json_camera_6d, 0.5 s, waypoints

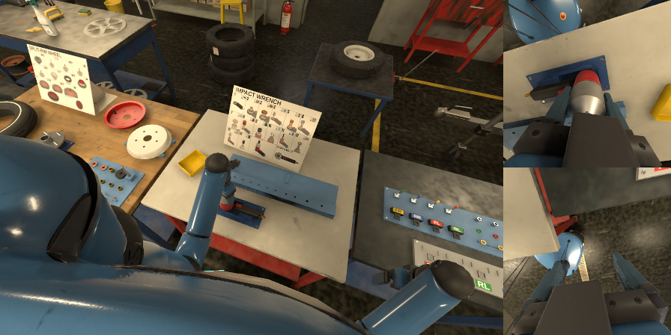R 440 371 654, -1 55 83, 94 29 -18, 94. L -107 114 846, 0 55 83, -70 -60 39, 59. Base. Camera 1723, 1 -55 -83
{"right": {"position": [0.440, 0.371, 0.654], "rotation": [0.341, -0.782, 0.521, 0.940, 0.288, -0.184], "gripper": 0.094}, "left": {"position": [-0.107, 0.114, 0.846], "rotation": [-0.716, 0.581, -0.386, -0.698, -0.599, 0.393], "gripper": 0.059}, "base": [0.000, 0.000, 0.000]}

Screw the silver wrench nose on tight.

{"right": {"position": [0.440, 0.371, 0.654], "rotation": [0.341, -0.782, 0.522, 0.940, 0.288, -0.182], "gripper": 0.094}, "left": {"position": [-0.106, 0.115, 0.846], "rotation": [-0.944, -0.275, 0.181, 0.329, -0.785, 0.524], "gripper": 0.049}, "base": [0.000, 0.000, 0.000]}
